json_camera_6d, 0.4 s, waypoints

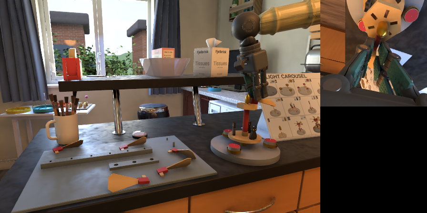R 341 -44 704, 30 91 28, -30 -18 94, 12. Base. Camera 311, 0 -98 -21
{"arm": {"position": [0.341, -0.044, 0.704], "rotation": [-0.905, 0.364, -0.222, -0.303, -0.183, 0.935], "gripper": 0.012}, "base": [0.000, 0.000, 0.000]}

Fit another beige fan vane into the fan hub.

{"arm": {"position": [0.321, -0.077, 0.694], "rotation": [-0.926, 0.342, -0.162, -0.238, -0.193, 0.952], "gripper": 0.051}, "base": [0.000, 0.000, 0.000]}
